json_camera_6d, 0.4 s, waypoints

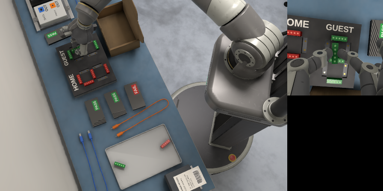R -307 -220 1397, -36 42 84, -45 -86 23, 9, tips 0 -17 175, 30 96 176, 0 15 178, -30 106 171. Camera 1365, 0 -31 -95
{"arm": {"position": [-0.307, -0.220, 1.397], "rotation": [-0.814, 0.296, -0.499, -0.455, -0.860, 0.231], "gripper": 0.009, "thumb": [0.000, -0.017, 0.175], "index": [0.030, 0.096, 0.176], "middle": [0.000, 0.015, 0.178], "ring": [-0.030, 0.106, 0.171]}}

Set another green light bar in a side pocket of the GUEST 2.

{"arm": {"position": [-0.329, -0.248, 1.434], "rotation": [-0.841, 0.246, -0.482, -0.395, -0.887, 0.237], "gripper": 0.000, "thumb": [0.000, -0.010, 0.173], "index": [0.030, 0.095, 0.176], "middle": [0.000, 0.004, 0.174], "ring": [-0.030, 0.108, 0.170]}}
